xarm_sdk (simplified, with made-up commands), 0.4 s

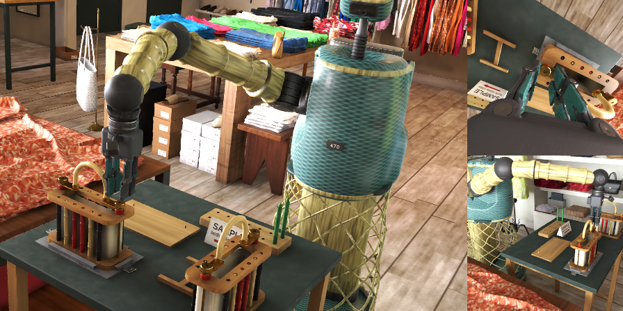R 942 -367 210, 1 0 -100, -4 -100 0, 26. Base. Camera 2037 277 801, -88 -30 -36, -36 93 10
arm.set_servo_cartesian([942.3, -367.3, 210.1, -179.8, -0.3, -2.4])
arm.set_gripper_position(200)
base.move(0.0, 0.0, 0.0)

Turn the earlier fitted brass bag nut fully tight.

arm.set_servo_cartesian([914.4, -362.1, 286.1, -179.9, -0.3, -2.4])
arm.set_gripper_position(498)
